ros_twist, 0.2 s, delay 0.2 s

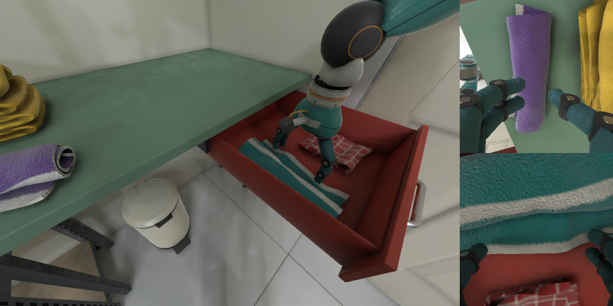R 378 -259 766, 0 0 -100, 98 18 0, 110, tips 0 -64 146, 12 63 147, -12 63 147. L 374 297 998, 10 2 -100, 98 15 10, 25, tips 0 22 145, 12 -20 146, -12 -20 147. Base. Head -18 45. Camera 185 -25 1039, 67 -22 -71, -31 -95 0

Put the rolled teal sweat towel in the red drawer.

right_twist: {linear: {x: 0.002, y: -0.001, z: -0.008}, angular: {x: 0.00, y: 0.00, z: 0.00}}
right_gripper: {position: 0.112}
right_thumb: {thumb_x: 0.000, thumb_y: 0.000, thumb_z: 0.000}
right_index: {index_x: 0.000, index_y: 0.000, index_z: 0.000}
right_middle: {middle_x: 0.000, middle_y: 0.000, middle_z: 0.000}
left_twist: {linear: {x: 0.000, y: 0.000, z: 0.000}, angular: {x: 0.00, y: 0.00, z: 0.00}}
left_gripper: {position: 0.024}
left_thumb: {thumb_x: 0.000, thumb_y: 0.000, thumb_z: 0.000}
left_index: {index_x: 0.000, index_y: 0.000, index_z: 0.000}
left_middle: {middle_x: 0.000, middle_y: 0.000, middle_z: 0.000}
cmd_vel: {linear: {x: 0.000, y: 0.000}, angular: {z: 0.00}}
head: {pan: 0.00, tilt: 0.00}
